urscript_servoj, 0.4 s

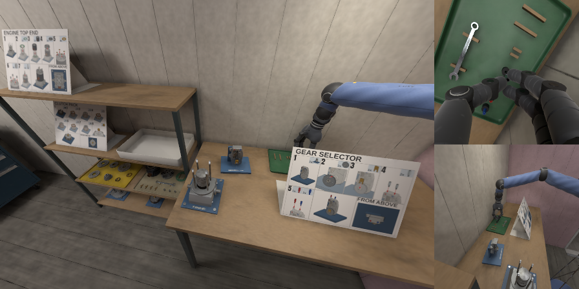R joints 105 36 -115 83 -71 16 107, 900 -283 888, 4 8 -100, 87 48 7, 0, tips 0 -11 176, 15 10 178, -15 4 176. Torso joints 624. Base. Camera 140 18 1452, 76 21 -62, 27 -96 -1
servoj([1.8374, 0.6351, -2.0059, 1.4431, -1.2370, 0.2713, 1.8751])
rq_move(255)
set_thumb([0.000, -0.011, 0.176])
set_index([0.015, 0.010, 0.178])
set_middle([-0.015, 0.004, 0.176])
set_torso([0.624])
set_base([0.000, 0.000, 0.0000])

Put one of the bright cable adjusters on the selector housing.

servoj([1.8673, 0.6540, -2.0063, 1.5276, -1.1834, 0.2102, 1.7048])
set_thumb([0.000, -0.005, 0.173])
set_index([0.015, 0.002, 0.175])
set_middle([-0.015, 0.003, 0.176])
set_base([0.000, 0.000, -0.0004])
